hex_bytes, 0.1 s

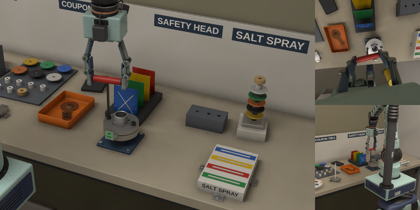R -111 591 1098, 1 100 1, 97 -1 -22, 78. Base. Camera 775, 2 52 86, 100 -3 0

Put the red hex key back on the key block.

7FA8037F38087FC75D815800800800
